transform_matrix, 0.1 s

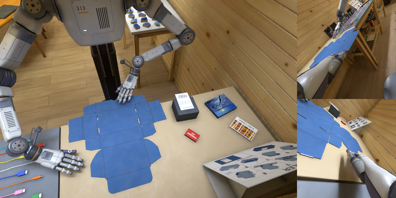R 564 -294 785, 12 16 -98, 39 90 19, 28, tips 55 104 74, 26 140 101, 4 154 102, -18 145 97, -40 123 85. L 217 89 780, 13 -12 -98, -73 66 -18, 28, tips 55 -104 74, 26 -141 100, 5 -153 101, -18 -145 98, -39 -122 87. Base. Camera 919 12 1646, -58 18 -80, 28 96 2
right matrix: -0.914 0.387 0.123 0.564 0.403 0.901 0.159 -0.294 -0.050 0.195 -0.980 0.785; gripper: 0.028; thumb: 0.055 0.104 0.074; index: 0.026 0.140 0.101; middle: 0.004 0.154 0.102; ring: -0.018 0.145 0.097; little: -0.040 0.123 0.085
left matrix: -0.671 -0.730 0.130 0.217 -0.741 0.660 -0.122 0.089 0.003 -0.178 -0.984 0.780; gripper: 0.028; thumb: 0.055 -0.104 0.074; index: 0.026 -0.141 0.100; middle: 0.005 -0.153 0.101; ring: -0.018 -0.145 0.098; little: -0.039 -0.122 0.087
base: 0.000 0.000 0.000

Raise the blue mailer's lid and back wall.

right matrix: -0.917 0.375 0.137 0.570 0.395 0.904 0.165 -0.293 -0.062 0.206 -0.977 0.783; thumb: 0.056 0.104 0.074; index: 0.027 0.143 0.097; middle: 0.004 0.153 0.102
left matrix: -0.671 -0.726 0.149 0.218 -0.741 0.656 -0.139 0.088 0.003 -0.204 -0.979 0.761; index: 0.026 -0.143 0.097; ring: -0.018 -0.145 0.097; little: -0.040 -0.123 0.085
